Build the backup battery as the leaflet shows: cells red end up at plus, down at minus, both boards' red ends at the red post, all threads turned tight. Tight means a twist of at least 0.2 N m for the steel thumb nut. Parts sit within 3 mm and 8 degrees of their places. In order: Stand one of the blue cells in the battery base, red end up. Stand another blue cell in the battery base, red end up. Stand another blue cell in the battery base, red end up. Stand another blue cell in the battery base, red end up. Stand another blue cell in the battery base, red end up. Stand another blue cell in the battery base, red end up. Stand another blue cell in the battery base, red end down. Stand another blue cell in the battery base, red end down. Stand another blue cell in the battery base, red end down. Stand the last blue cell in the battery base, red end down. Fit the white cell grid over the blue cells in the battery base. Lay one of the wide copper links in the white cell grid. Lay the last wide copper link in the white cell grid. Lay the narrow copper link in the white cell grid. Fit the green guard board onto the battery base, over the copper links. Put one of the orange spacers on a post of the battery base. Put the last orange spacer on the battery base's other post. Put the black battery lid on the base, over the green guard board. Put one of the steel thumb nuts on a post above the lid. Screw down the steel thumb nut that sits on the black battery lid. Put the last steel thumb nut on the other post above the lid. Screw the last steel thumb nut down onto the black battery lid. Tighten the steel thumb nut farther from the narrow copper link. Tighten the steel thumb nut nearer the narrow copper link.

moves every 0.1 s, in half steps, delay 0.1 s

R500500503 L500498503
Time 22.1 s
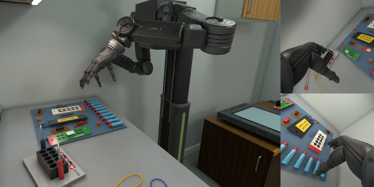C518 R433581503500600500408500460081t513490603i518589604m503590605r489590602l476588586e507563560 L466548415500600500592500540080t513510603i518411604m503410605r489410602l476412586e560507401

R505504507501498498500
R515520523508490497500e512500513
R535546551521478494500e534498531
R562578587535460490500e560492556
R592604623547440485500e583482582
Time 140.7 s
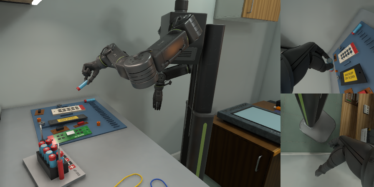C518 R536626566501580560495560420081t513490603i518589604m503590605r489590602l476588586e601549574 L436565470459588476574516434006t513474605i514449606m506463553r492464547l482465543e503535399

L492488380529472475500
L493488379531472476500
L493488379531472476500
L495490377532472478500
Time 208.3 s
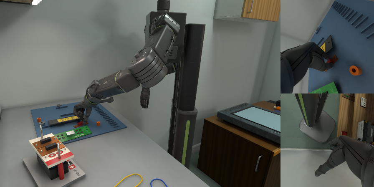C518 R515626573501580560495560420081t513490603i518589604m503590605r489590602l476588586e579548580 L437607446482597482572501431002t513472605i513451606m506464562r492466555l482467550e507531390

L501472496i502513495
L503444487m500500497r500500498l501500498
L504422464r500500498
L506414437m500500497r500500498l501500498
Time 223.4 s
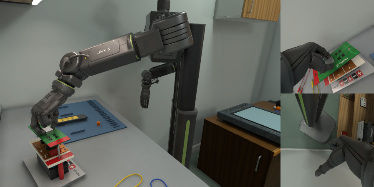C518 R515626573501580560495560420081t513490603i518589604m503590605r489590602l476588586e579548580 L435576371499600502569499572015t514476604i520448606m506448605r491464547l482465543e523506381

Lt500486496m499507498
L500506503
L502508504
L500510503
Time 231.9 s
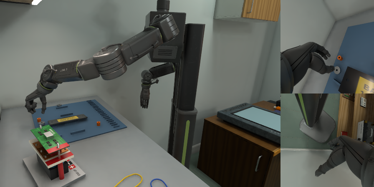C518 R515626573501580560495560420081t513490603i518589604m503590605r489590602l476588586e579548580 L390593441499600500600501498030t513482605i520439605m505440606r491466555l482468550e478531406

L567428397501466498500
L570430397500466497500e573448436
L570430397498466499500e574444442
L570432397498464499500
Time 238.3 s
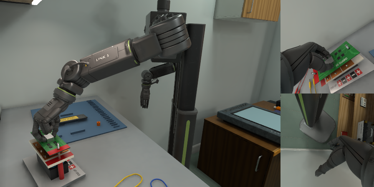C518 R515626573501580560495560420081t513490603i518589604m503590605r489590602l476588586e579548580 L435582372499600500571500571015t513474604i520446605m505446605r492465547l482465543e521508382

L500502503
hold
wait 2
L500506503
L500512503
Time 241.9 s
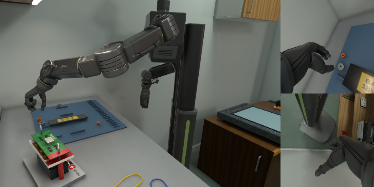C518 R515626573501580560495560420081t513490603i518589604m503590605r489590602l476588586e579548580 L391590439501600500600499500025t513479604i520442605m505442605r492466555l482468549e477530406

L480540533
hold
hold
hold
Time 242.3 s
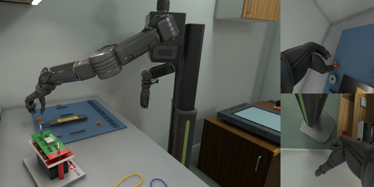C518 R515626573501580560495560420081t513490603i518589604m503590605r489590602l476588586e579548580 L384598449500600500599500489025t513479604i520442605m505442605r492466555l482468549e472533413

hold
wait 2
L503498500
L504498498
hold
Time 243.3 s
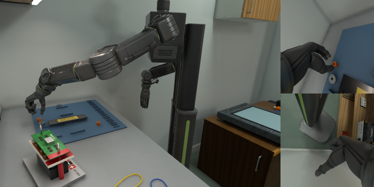C518 R515626573501580560495560420081t513490603i518589604m503590605r489590602l476588586e579548580 L384598449499600500599501489025t513479604i520442605m505442605r492466555l482468549e472533413

L504546501
L504546501
L503532500
hold
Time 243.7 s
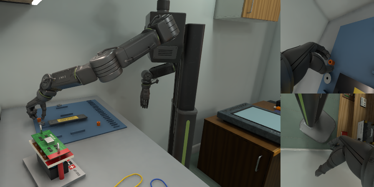C518 R515626573501580560495560420081t513490603i518589604m503590605r489590602l476588586e579548580 L385605449500600500599500489025t512480604i520442605m505442605r492466555l482468549e472536415

hold
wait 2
L502500501t500495500i500504500m500505500
hold
L502500501t500495500i500504500m500505500
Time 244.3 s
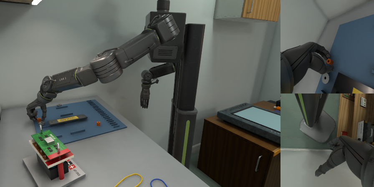C518 R515626573501580560495560420081t513490603i518589604m503590605r489590602l476588586e579548580 L385607449499600500599501489024t512480604i520443605m505443605r492466555l482468549e472537416

Lt500496500i500504500m500505500
Lt500496500i500504500m500505500
Lt500496500i500504500m500505500
Lt500496500i500504500m500506500
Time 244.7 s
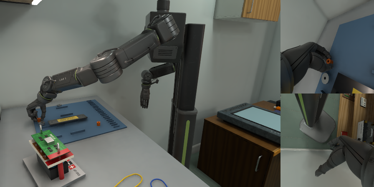C518 R515626573501580560495560420081t513490603i518589604m503590605r489590602l476588586e579548580 L385607449499600500599501489012t512474604i520448605m505449605r492466555l482468549e472537416

Lt500501500i500505500m500501500
Lt500496499i499501500m500502499
Lt501491497i499502499m500503498r500500499l500499499
Lt501486495i499502498m499505497r500500497l500500498
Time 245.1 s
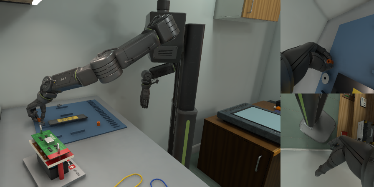C518 R515626573501580560495560420081t513490603i518589604m503590605r489590602l476588586e579548580 L384607449499600500599501489010t512474605i521451606m505452606r492466555l482468549e472537416

L503496500t501490497l501500498
L504474498i499505499l501500498
L508450491498502499500r500500498l501500498
L516424475498506499500t500492498i499505499r500500498l500500498
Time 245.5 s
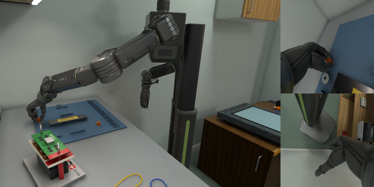C518 R515626573501580560495560420081t513490603i518589604m503590605r489590602l476588586e579548580 L385606449499600500599501489008t513471604i520450605m505452605r492466553l483467547e472537416

L529414454500510500500
L541412430500512500500t500489497i499506498m500506498r500500498l500500498
L554418412501516498500t500488496r500500498e559442416
L560424402501518498500t501487496r500500498l500499499e567440418
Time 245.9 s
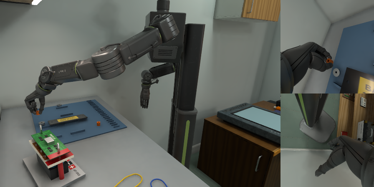C518 R515626573501580560495560420081t513490603i518589604m503590605r489590602l476588586e579548580 L388594443499600499599501485008t513472604i520451605m505452605r492466550l483467545e476530407

L562428397501520498500r499499498l500499499
L564434394501520498500t501488496m500507497
L565438393501520498500l500499499
L567446388501520498500
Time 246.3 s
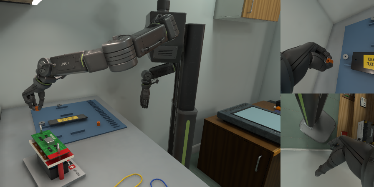C518 R515626573501580560495560420081t513490603i518589604m503590605r489590602l476588586e579548580 L397582427500600500597500475007t513471604i520450605m505452606r492466548l482466544e488521394

L568452387500522500500
L570464384500522500500i498506497r500499499l500499499
L572476382498522499500
L570486381500522497500
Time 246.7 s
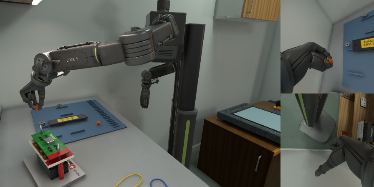C518 R515626573501580560495560420081t513490603i518589604m503590605r489590602l476588586e579548580 L408575409500600500593500464007t513471604i520450605m505452606r491465548l482466543e501515387

L566494386501522498500
L558502402501518498500
L548508423500514500500
L530508452
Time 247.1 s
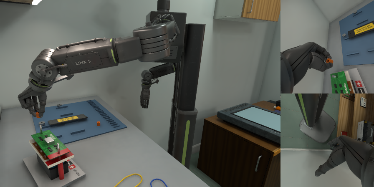C518 R515626573501580560495560420081t513490603i518589604m503590605r489590602l476588586e579548580 L419574390500600500588500453007t513471604i520450605m505452606r491465547l482465542e510512384

Lt499490497i499506499m500506498r500499500
L505500494498502499500t499492498i500505499m500505498
hold
hold
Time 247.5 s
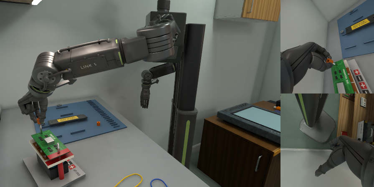C518 R515626573501580560495560420081t513490603i518589604m503590605r489590602l476588586e579548580 L423575384500600500587500450007t512471604i520450605m505452606r492464547l482465542e512512383

hold
L502502501500500506500
L503504500499500510500
L503510500
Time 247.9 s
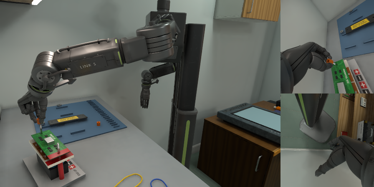C518 R515626573501580560495560420081t513490603i518589604m503590605r489590602l476588586e579548580 L423575384501600500586499450008t512472605i521451605m505452606r492464547l482465542e512512383

L502512501
L500514503500500503500
L500512503
L500508503
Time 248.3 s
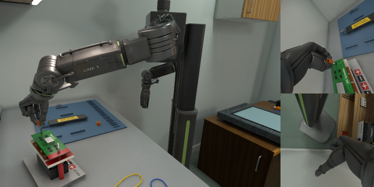C518 R515626573501580560495560420081t513490603i518589604m503590605r489590602l476588586e579548580 L423577384496600500586503450008t512472605i521451605m505452606r492464547l482465542e513512383

hold
Lt501491497
hold
hold
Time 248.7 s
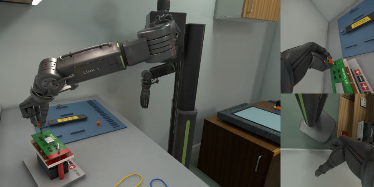C518 R515626573501580560495560420081t513490603i518589604m503590605r489590602l476588586e579548580 L423578384496600500586503450008t512472605i521451605m505452606r492464547l482465542e512513383

hold
hold
L502498504
hold
hold
L500498503
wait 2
L500510503
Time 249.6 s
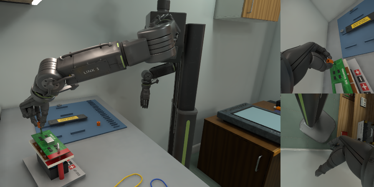C518 R515626573501580560495560420081t513490603i518589604m503590605r489590602l476588586e579548580 L423578384496600500586503450007t512472604i521451605m505452606r492464547l482465542e512513383

L500522503
L502532501
L502534501
L502526501
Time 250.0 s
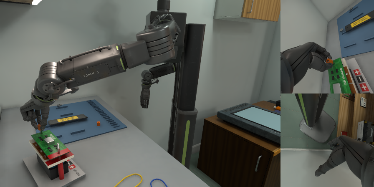C518 R515626573501580560495560420081t513490603i518589604m503590605r489590602l476588586e579548580 L423581384496600500586504450007t512472604i521451605m505452605r492464547l482465542e512514384

Lt502490497i498505498
Lt503489497m500506497
Lt503487496i498506498
hold
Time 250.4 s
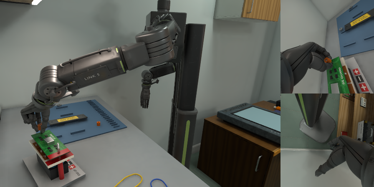C518 R515626573501580560495560420081t513490603i518589604m503590605r489590602l476588586e579548580 L423583384495600500586504450007t512472604i520451605m505453605r492464547l482465542e511515384

Lt500493498i499504499m500503499
Li499505498
hold
L502494504
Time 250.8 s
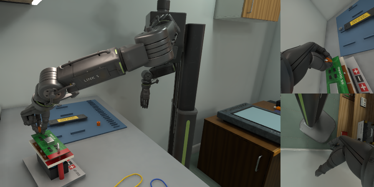C518 R515626573501580560495560420081t513490603i518589604m503590605r489590602l476588586e579548580 L423584384496600500586503450005t513470604i520451605m505454605r492464547l482465542e511515384

hold
hold
hold
L500500503t500494498i499503499m500502499
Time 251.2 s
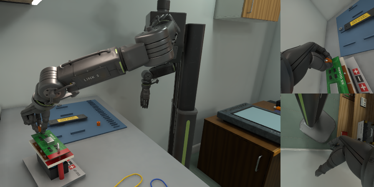C518 R515626573501580560495560420081t513490603i518589604m503590605r489590602l476588586e579548580 L423584384496600500586503450006t513471604i520451605m505453605r492464547l482465542e511515384

Lt500498500i500501500m500501500
Lt500499500i500499500m500499500
Lt500501500i500499500m500499500
Li500498500m500498500
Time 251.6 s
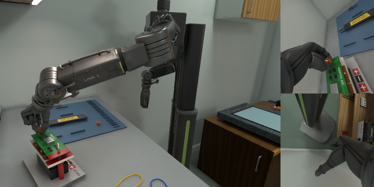C518 R515626573501580560495560420081t513490603i518589604m503590605r489590602l476588586e579548580 L423584384496600500586503450009t513473605i520450605m505452605r492464547l482465542e511515384

L502494504t500501500i500498500m500498500
L506472508t500504500i500495500m500493500r500501501l500501501
L511446518t500504499m500493500r500500503l500501503
L526436546500502500500r500501503l501502504
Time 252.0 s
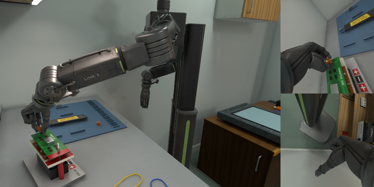C518 R515626573501580560495560420081t513490603i518589604m503590605r489590602l476588586e579548580 L423582385496600500586504450016t512476605i520447605m505448605r492464548l482465543e511515384

L541444578498504499500t500501500r500501506l501501505
L556464606500506497500l500501502
L566484623500506497500m501500500r500501504l500500501
L571504629503508497500r500500502l500500501
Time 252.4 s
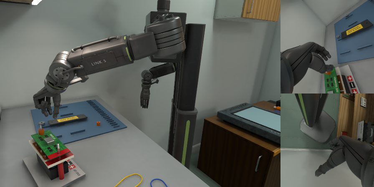C518 R515626573501580560495560420081t513490603i518589604m503590605r489590602l476588586e579548580 L429574397496600499585502448021t512478605i520445605m505444606r492466553l482467547e518509382

L573518631503508497500l501501502
L571532629503508497500r500500501
L569542628503508497500l500500502
L566554625
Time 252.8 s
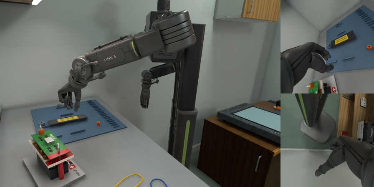C518 R515626573501580560495560420081t513490603i518589604m503590605r489590602l476588586e579548580 L439576414498600499584502445021t512478605i520444605m506444606r492466555l482468549e524505381

L566562623503506497500
L561568616503506497500
L558572608500506497500
L546572584501506498500e465546510
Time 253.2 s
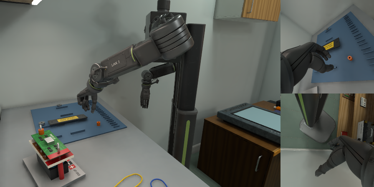C518 R515626573501580560495560420081t513490603i518589604m503590605r489590602l476588586e579548580 L450587436499600500582501442021t512478605i520444605m506444606r492466555l482467550e522509382

L532566561
L518546534
hold
hold
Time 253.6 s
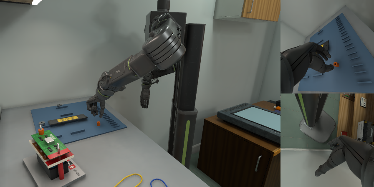C518 R515626573501580560495560420081t513490603i518589604m503590605r489590602l476588586e579548580 L455597445500600500580500441021t512478605i520444605m506444606r492466555l482467550e517516383

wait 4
L499500502
L498502499
hold
L498502499
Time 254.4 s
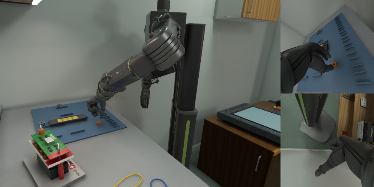C518 R515626573501580560495560420081t513490603i518589604m503590605r489590602l476588586e579548580 L456598445500600500580500440021t512478605i520444605m506444606r492466555l482467550e517517383

hold
hold
hold
L500516503t500502500i500497500m500497500
L500534503
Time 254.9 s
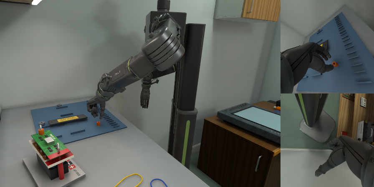C518 R515626573501580560495560420081t513490603i518589604m503590605r489590602l476588586e579548580 L455598445500600500580500440021t512478605i520444605m506444606r492466555l482467550e517517383

L500546503
L502546501
L502532501
hold
